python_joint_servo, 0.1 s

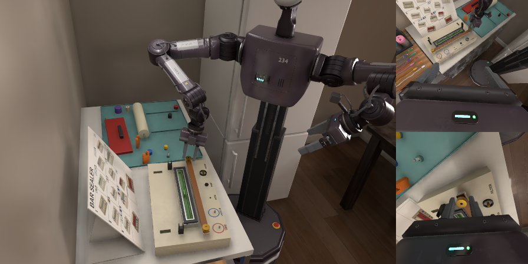R joints 80 60 -106 124 -66 -31 -47, 392 -225 978, 24 -4 -97, -26 96 -11, 33. L joints 139 65 -127 103 -62 54 49, 468 218 1288, -2 -67 -74, -100 3 0, 110. Torso joints 877. Base. Camera 1320 236 1830, -75 -34 -57, -46 89 6
right.servo_j([1.402, 1.050, -1.855, 2.164, -1.156, -0.544, -0.816])
right.gripper.move(0.033)
left.servo_j([2.425, 1.143, -2.221, 1.789, -1.081, 0.940, 0.853])
left.gripper.move(0.110)
torso.move(0.877)
base.move(0.000, 0.000, 0.000)

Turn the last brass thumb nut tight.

right.servo_j([1.451, 1.019, -1.872, 2.102, -1.186, -0.398, -1.293])
left.servo_j([2.426, 1.143, -2.220, 1.790, -1.082, 0.941, 0.854])
